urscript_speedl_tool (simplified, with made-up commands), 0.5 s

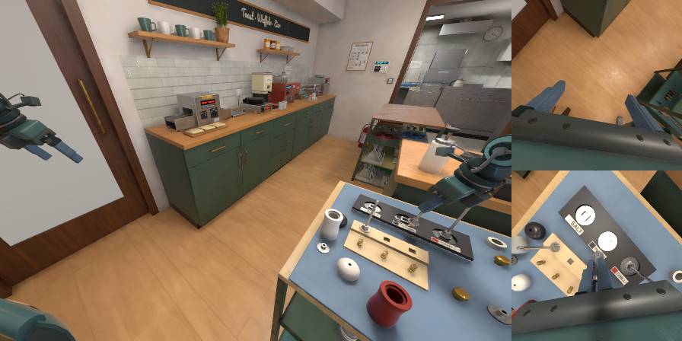R 475 329 356, -7 95 30, 95 -3 32, 5. L -590 227 464, 8 92 38, 98 -1 -18, 110. Base. Camera 1311, 0 51 86, 100 0 0

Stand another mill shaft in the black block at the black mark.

right: speedl(in_tool([-0.008, 0.054, 0.011, -0.02, 0.07, 0.02]), a=5)
right: rq_move(254)
left: speedl(in_tool([0.000, 0.000, 0.000, 0.00, 0.00, 0.00]), a=5)
left: rq_move(0)
set_base([0.000, 0.000, 0.000])
